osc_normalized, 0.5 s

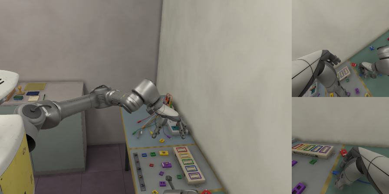R 729 181 18, -1 62 -79, 100 1 0, 9, tips 17 33 122, 18 69 124, 7 47 80, -11 43 71. L 636 226 334, 0 0 -100, -100 0 0, 104, tips 9 10 133, 25 -112 135, 7 -113 135, -11 -113 131. Base. Camera 370 -577 901, 18 89 -42, 98 -17 5

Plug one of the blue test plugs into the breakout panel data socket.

[-0.008, 0.059, -0.093, -0.011, -0.006, -0.003, 0.83, 0.000, 0.000, 0.000, 0.000, 0.000, 0.000, 0.000, 0.000, 0.000, 0.000, 0.000, 0.000, -0.001, -0.003, 0.001, 0.000, 0.000, 0.000, -1.00, 0.000, 0.000, 0.000, 0.000, 0.000, 0.000, 0.000, 0.000, 0.000, 0.000, 0.000, 0.000, 0.000, 0.000, 0.000]
